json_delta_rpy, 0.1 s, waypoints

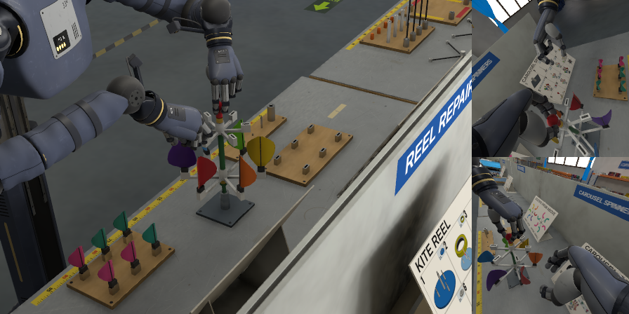R 437 -99 330, -18 38 -91, 91 42 0, 32, tips 15 23 124, 24 71 125, 6 71 125, -10 40 66, -21 39 59. L 441 91 308, -3 -3 -100, -49 87 -1, 17, tips 14 -30 124, 23 -62 125, 5 -62 125, -11 -43 56, -22 -42 51. Base. Camera 983 -1290 1139, -29 78 -55, 95 31 -5

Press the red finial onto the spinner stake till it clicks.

{"right": {"position": {"x": 0.0, "y": 0.0, "z": -0.5}, "grip": 0.33, "thumb": {"thumb_x": 0.1, "thumb_y": 0.5, "thumb_z": 0.0}, "index": {"index_x": 0.0, "index_y": 0.1, "index_z": 0.0}, "middle": {"middle_x": 0.0, "middle_y": 0.1, "middle_z": 0.0}, "ring": {"ring_x": 0.0, "ring_y": 0.0, "ring_z": -0.4}, "little": {"little_x": 0.2, "little_y": -0.1, "little_z": 0.0}}, "left": {"position": {"x": -0.1, "y": 0.0, "z": 0.7}, "rotation": {"roll": 0.3, "pitch": -0.3, "yaw": 0.0}, "grip": 0.19, "thumb": {"thumb_x": 0.0, "thumb_y": 1.0, "thumb_z": 0.0}, "index": {"index_x": 0.0, "index_y": -2.1, "index_z": 0.1}, "middle": {"middle_x": 0.0, "middle_y": -1.1, "middle_z": 0.0}, "ring": {"ring_x": 0.3, "ring_y": 0.1, "ring_z": -0.1}, "little": {"little_x": 0.5, "little_y": 0.5, "little_z": 0.5}}}
